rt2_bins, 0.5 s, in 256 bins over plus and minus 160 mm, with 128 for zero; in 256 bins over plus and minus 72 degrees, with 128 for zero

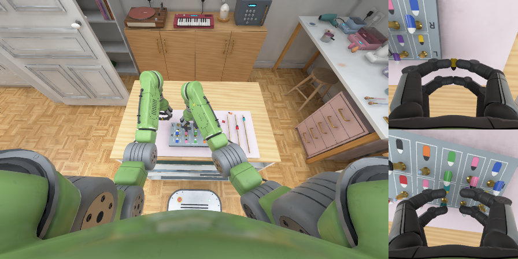R 494 21 74, -8 0 -100, -22 98 2, 22, tips 19 -19 130, 18 19 130, -18 19 131, -18 -19 131. L 538 189 94, -5 0 -100, 2 100 -1, 6, tips 18 11 131, 18 -11 131, -18 -6 130, -18 6 130. Base. Camera 99 4 752, 48 1 -88, 2 -100 0

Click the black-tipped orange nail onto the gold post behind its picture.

0 188 30 128 131 122 194 205 128 127 128 128 129 128 128 129 128 128 127 128 128 70 113 128 128 128 255 128 128 128 128 128 128 128 128 128 128 128 128 128 128 128
